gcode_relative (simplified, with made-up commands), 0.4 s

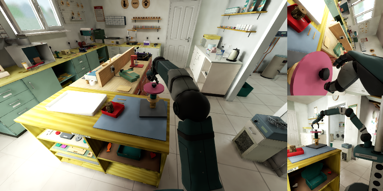R 755 89 1150, 31 -36 -88, 76 64 0, 60, tips 15 9 124, 21 84 126, 4 84 125. Base. Head 0 36. Camera 28 173 1537, 81 0 -59, -1 -100 0

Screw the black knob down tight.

G91 G1 X-0.2 Y0.2 Z-5.1 A0.0 B0.0 C0.0 S50.8
M100 (thumb) -0.1 6.2 0.0
M100 (index) -0.7 -3.8 0.5
M100 (middle) 0.0 -4.9 0.2
